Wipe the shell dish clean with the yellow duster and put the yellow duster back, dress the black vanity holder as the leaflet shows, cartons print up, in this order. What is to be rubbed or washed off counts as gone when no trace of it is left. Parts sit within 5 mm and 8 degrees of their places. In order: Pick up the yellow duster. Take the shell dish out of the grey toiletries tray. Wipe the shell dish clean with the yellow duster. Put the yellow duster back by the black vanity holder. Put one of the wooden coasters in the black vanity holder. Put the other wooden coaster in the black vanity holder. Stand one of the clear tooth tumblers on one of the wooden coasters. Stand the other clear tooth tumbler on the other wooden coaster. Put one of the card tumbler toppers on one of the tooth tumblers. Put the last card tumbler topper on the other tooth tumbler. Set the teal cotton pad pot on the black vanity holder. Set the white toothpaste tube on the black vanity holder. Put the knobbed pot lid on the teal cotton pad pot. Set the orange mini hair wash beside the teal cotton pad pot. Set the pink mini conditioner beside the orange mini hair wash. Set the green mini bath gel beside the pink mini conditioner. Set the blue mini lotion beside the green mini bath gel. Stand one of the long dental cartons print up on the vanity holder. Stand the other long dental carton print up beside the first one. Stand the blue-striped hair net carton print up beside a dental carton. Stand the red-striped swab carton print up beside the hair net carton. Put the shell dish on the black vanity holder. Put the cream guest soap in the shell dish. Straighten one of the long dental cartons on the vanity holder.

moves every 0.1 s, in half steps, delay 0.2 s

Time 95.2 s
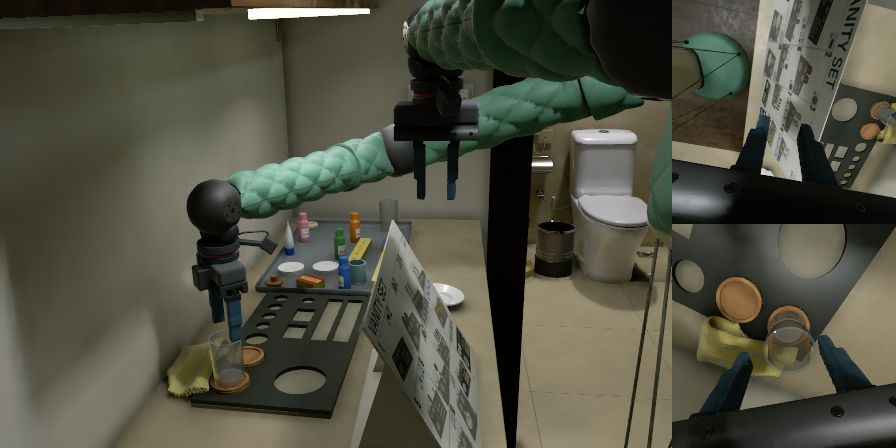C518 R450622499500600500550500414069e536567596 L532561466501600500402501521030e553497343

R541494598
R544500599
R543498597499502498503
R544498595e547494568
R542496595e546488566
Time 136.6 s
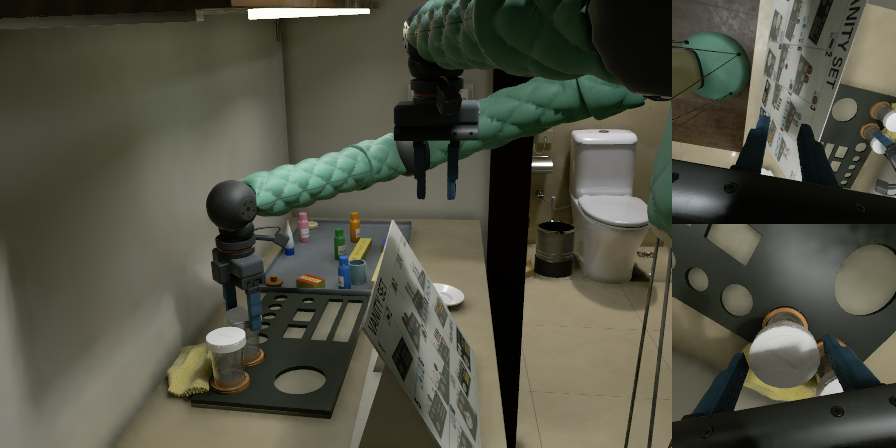C518 R453631516501600501559500419078e543572606 L532561467501600500402501521030e553497343

R504480499
R504466505
R511448517
R524444536500500500497
R540466560
R549490580
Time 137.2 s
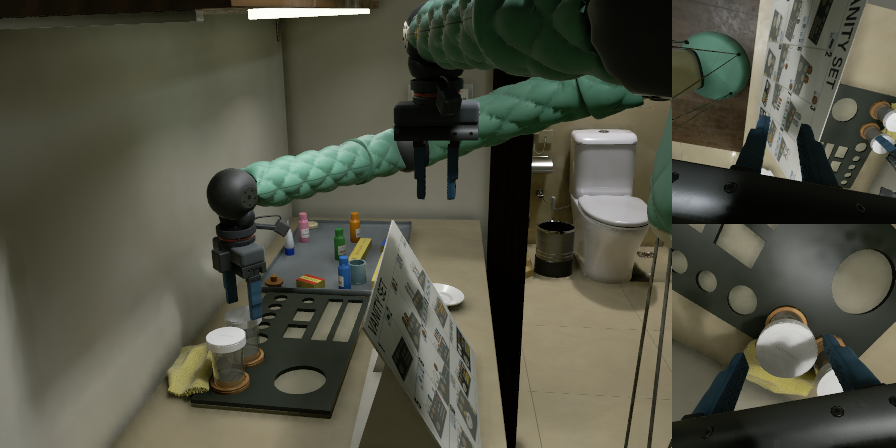C518 R454624518500600501559500419078e543569608 L532561467501600500402501521030e553497343

R554502587500498500500e547496568
R555504588500498500496
R553504585
R555506584499500498497
R555506584
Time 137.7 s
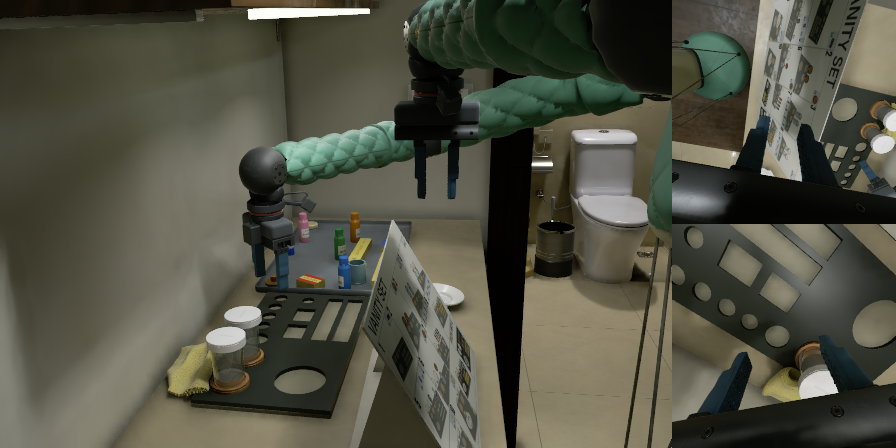C518 R466620539500600501560501420071e556566628 L533561467500600500402501521030e553497343

R553506585
R553506585500498500500e557484555
R552504583500498500495e558480553
R554504580e559482548
R554504580
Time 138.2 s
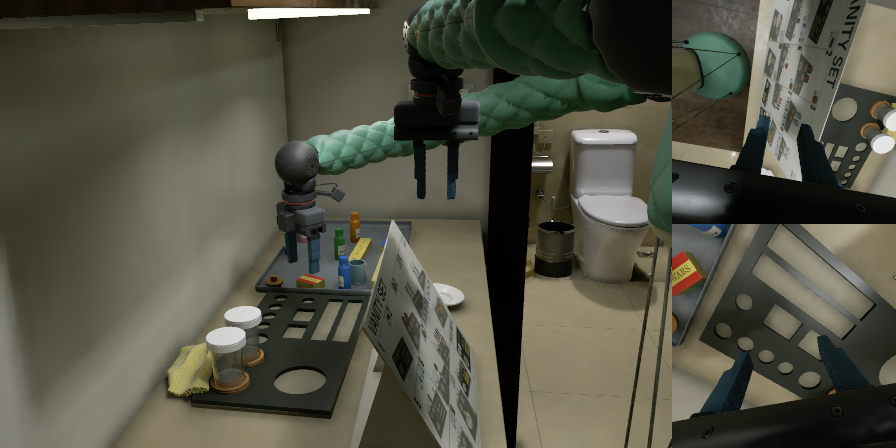C518 R480623563500600500560500420068e574563648 L533561467501600500402501521030e553498343

R553504585
R553506585500498500496
R555506584
R554506582
R553506585
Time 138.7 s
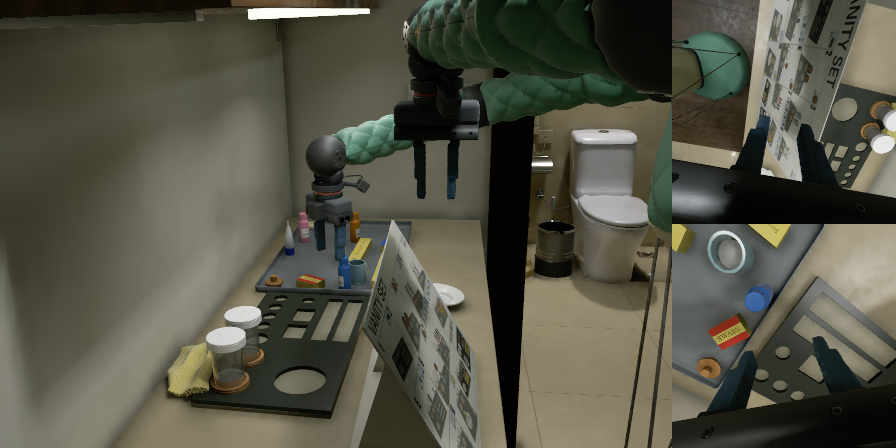C518 R494625586500600500561500421059e595556663 L532561467501600500402501521030e554498343

R547516574500500500496
R535534553
R523546534
R511538513
R503526503
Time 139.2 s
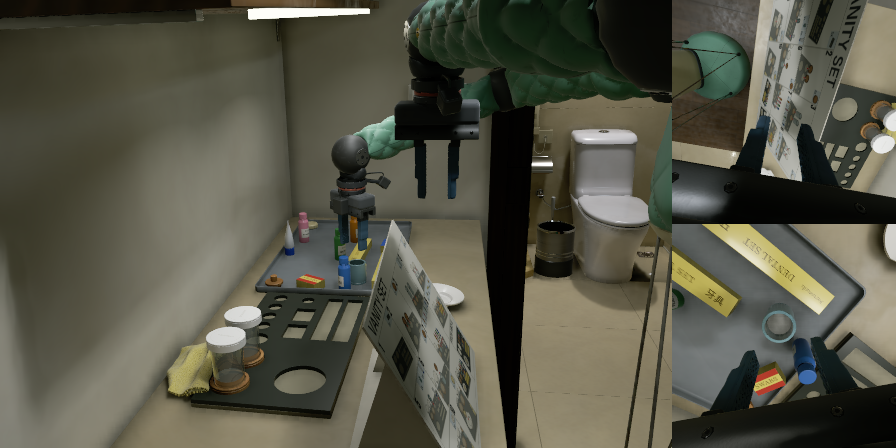C518 R507631607500600500561500421055e612548672 L533561467500600500402501521030e554498343

hold
hold
hold
hold
hold
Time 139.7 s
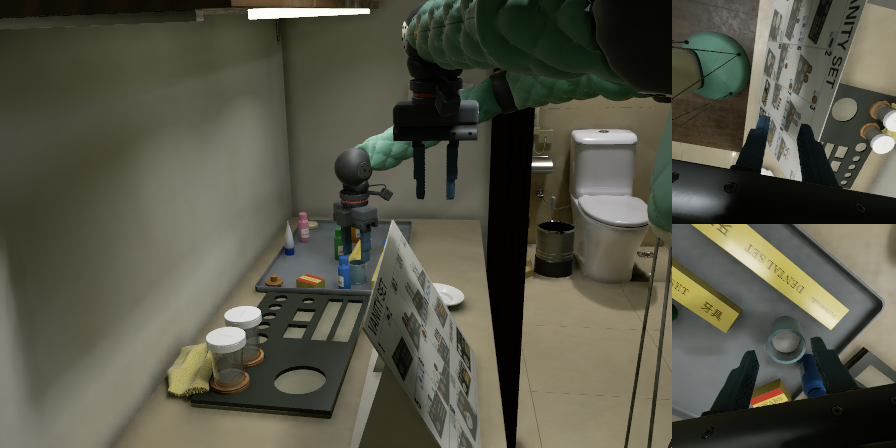C518 R508637609500600500561500421055e613549672 L532562467501600500402501521030e554498343

hold
R500498496
hold
hold
hold
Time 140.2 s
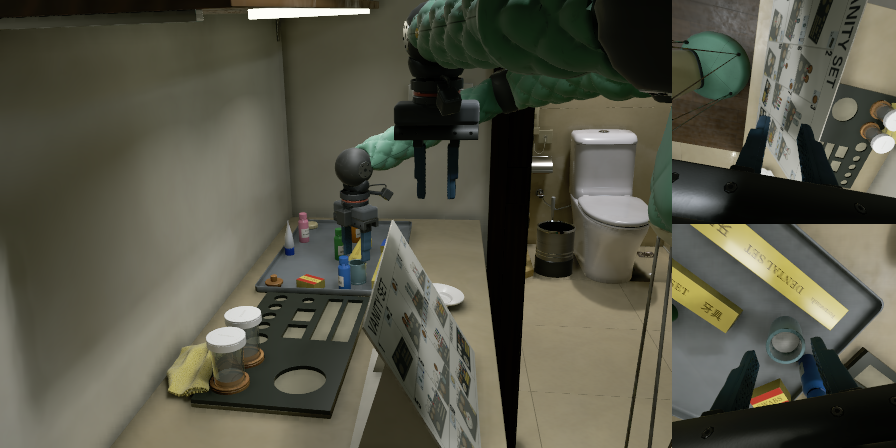C518 R508637609500600500561500421055e613549672 L532561467501600500402501521030e554498343

R503504497
R503514497500498500496e485510493
R503526497e482512492
R503530497
R503524497
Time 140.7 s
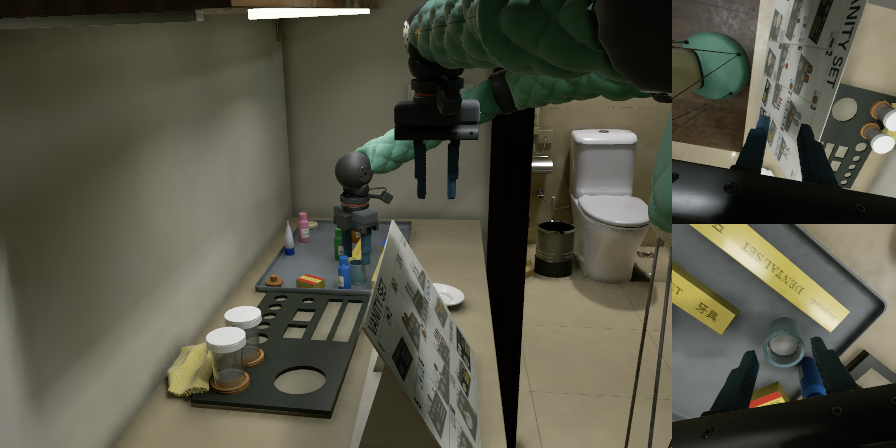C518 R508641609500600500562500421051e612550672 L533561467500600500402501521030e554498343

R502514499
R502504499
hold
R503496497500500500492
hold
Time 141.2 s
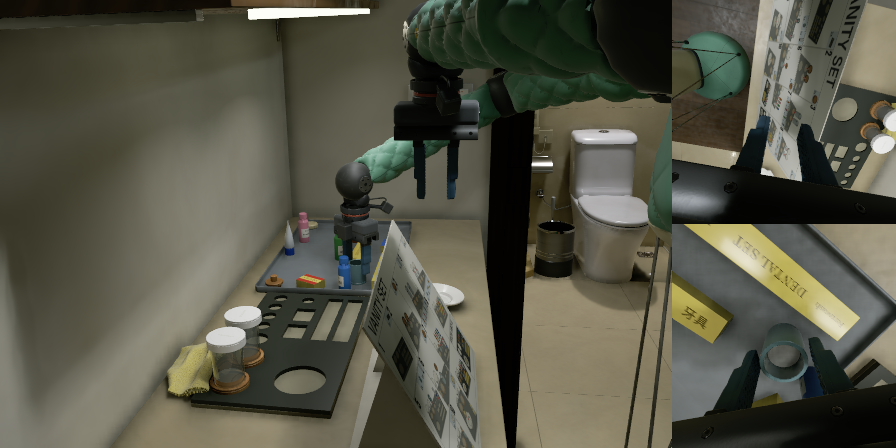C518 R508645609500600500562500421051e612551671 L532561467501600500402501521030e554498343

hold
R502496499500500500492
hold
hold
hold
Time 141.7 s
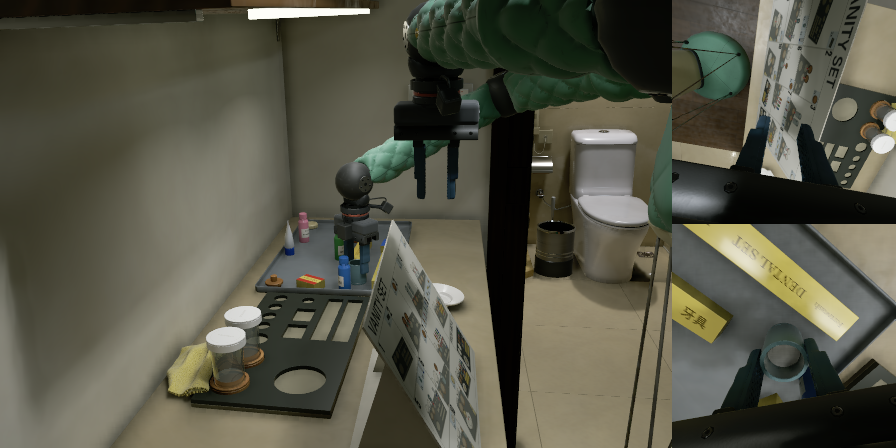C518 R508645609500600500562499421042e612551671 L532561467501600500402501521030e554498343

R501484497501500502492
R501466497
R504440499
R503422497
R500412494
R493412488
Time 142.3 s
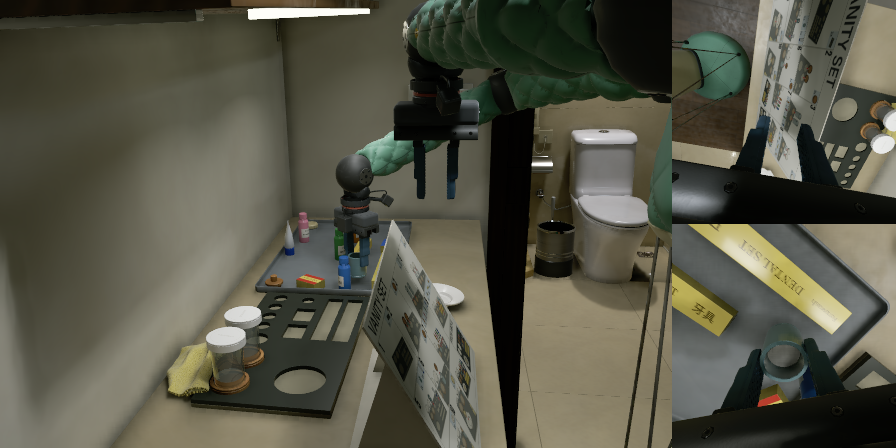C518 R508639609499600500562500421042e613549672 L532561467501600500402501521030e554498343

R481418471499496498500
R468426454501492497500
R457450437502490499500
R449474425500490500500e417530461
R443496417500488500500
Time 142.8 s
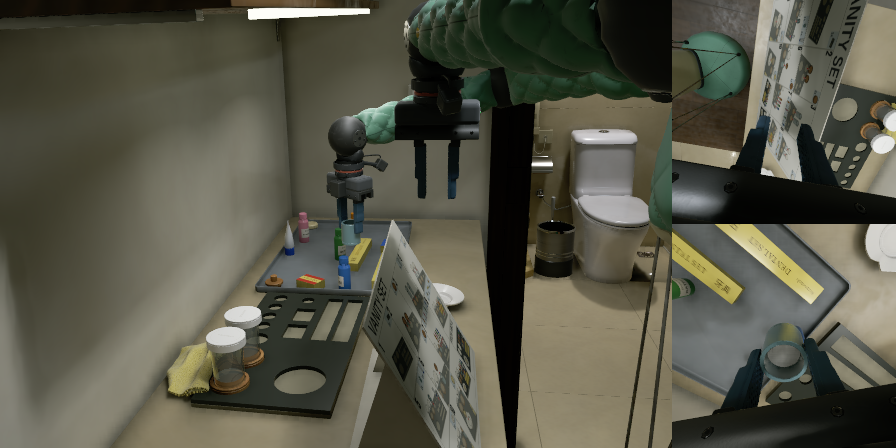C518 R504617603500600500564500423042e609546672 L533561467500600500402501521030e554498343

R442508415501488502500
R445514416501488502500
R443512417501486502500
R442512415501486502500
R442514415500488500500
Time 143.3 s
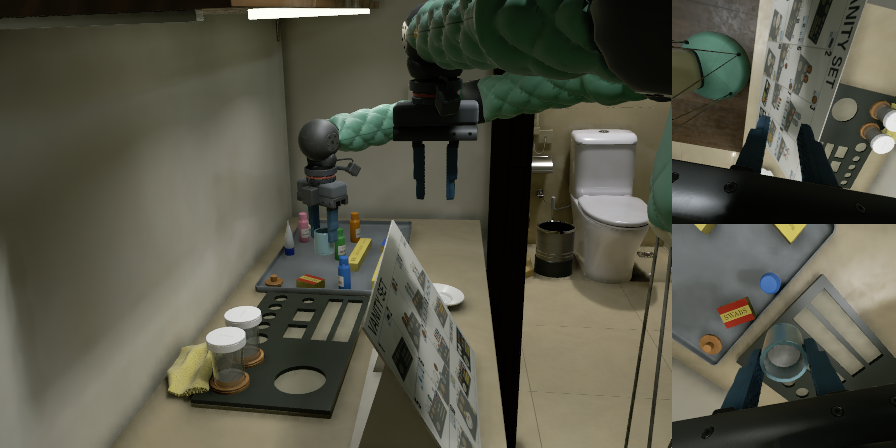C518 R486617579500600500573500432042e583557656 L532562467501600500402501521030e554498343

R442514415500488500500e416528425
R441514417499488503500e420522423
R441514417499488503500
R443514417501488502500
R446514418501488502500
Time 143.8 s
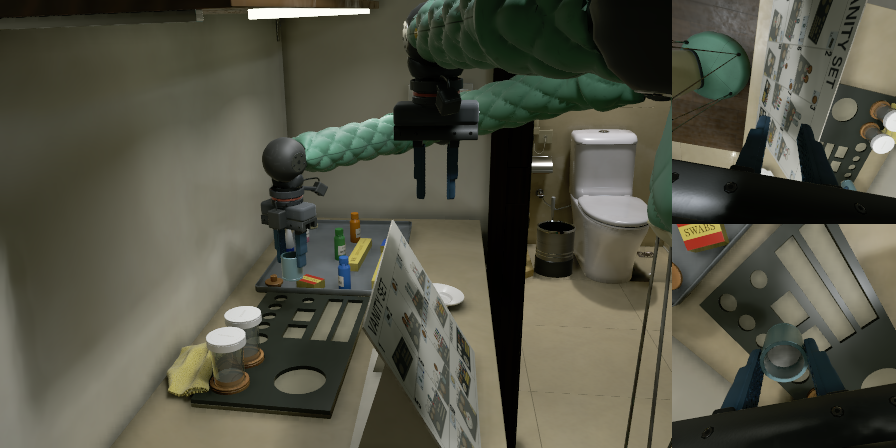C518 R471621558500600500580500440042e567563642 L532561467501600500402501521030e553497343

R450520423501488502500
R464536443501492502500
R478546465500496500500
R492542484
R500530496
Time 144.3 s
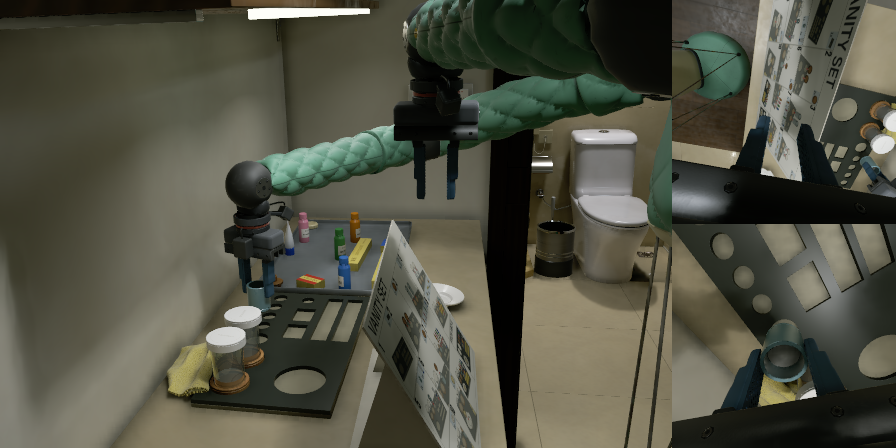C518 R457629538500600500586500449042e552569622 L532562467501600500402501521030e553497343

R503514503
hold
R502496499
hold
hold
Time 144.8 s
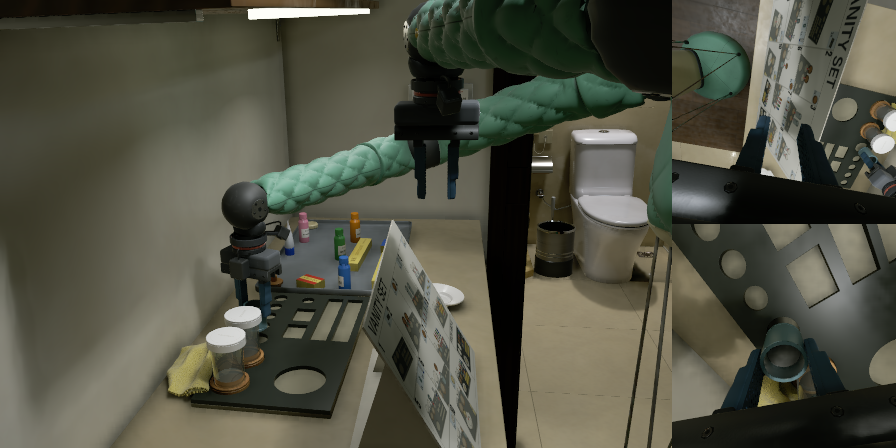C518 R455636536500600500586500450042e551572619 L533561467500600500402501521030e553497343

R501500497
R501504497
R502508499e490502485
R502508499
R502506499
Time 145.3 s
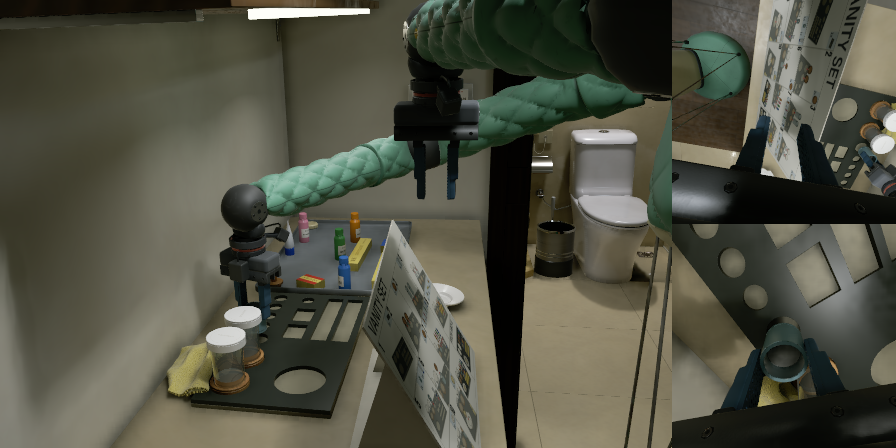C518 R455638535500600500586500450042e551572619 L532561467501600500402501521030e553497343

R501506497
R501508497
R502508499
R502506499
R502504499
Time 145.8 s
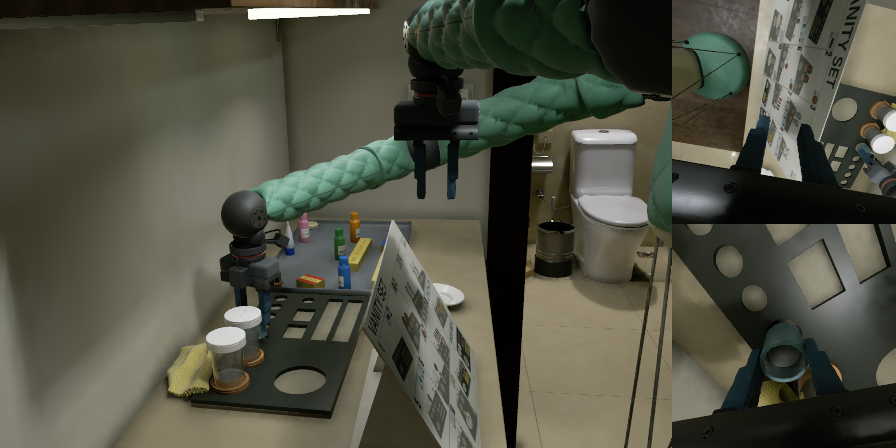C518 R455641535500600500586500450042e551573618 L532561467500600500402501521030e553497343

R502504499
R502502499
R504500499
R504500499
R502504499
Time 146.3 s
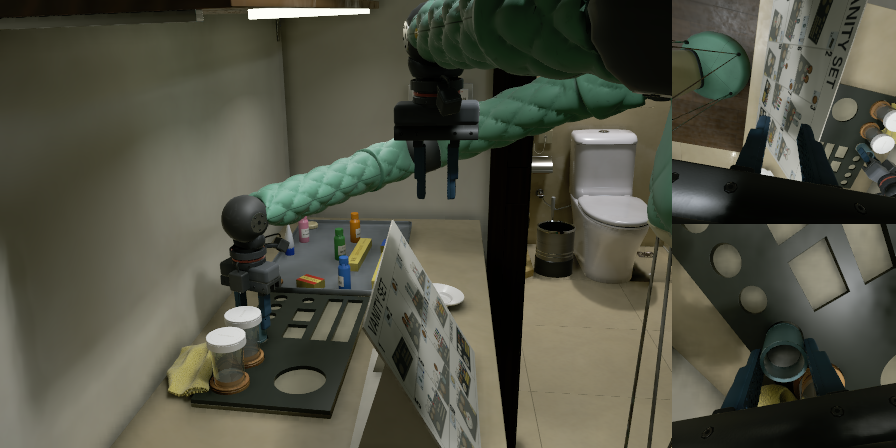C518 R455643536500600500586500450042e551574618 L532561467500600500402501521030e553497343

R501504497
R503504497
R504502499
R502502499
hold
